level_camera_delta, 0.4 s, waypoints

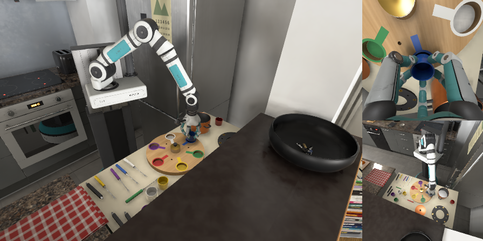R 64 739 967, 0 100 0, 44 0 90, 46, tips 0 -31 146, 30 -10 146, 18 25 146, -18 26 146, -30 -10 146. Base. Camera 809, 0 55 83, 100 0 0

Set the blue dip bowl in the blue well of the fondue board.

R499511501500500500486t500524488i468511481m482471480r519473482l530512482
